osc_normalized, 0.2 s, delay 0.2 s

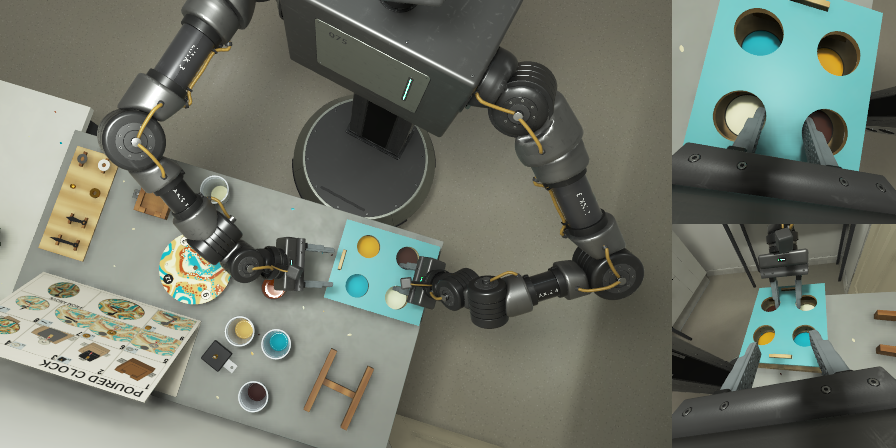R 465 95 176, -36 73 -57, 90 45 0, 64. L 395 265 54, 10 -48 -87, -98 -21 0, 47. Base. Camera 514 130 1344, -12 -5 -99, -48 88 1

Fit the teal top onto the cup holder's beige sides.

[0.000, 0.000, 0.000, 0.000, 0.000, 0.000, -0.16, 0.000, 0.001, 0.006, 0.000, 0.000, 0.000, -0.06, 0.000, 0.000, 0.000]
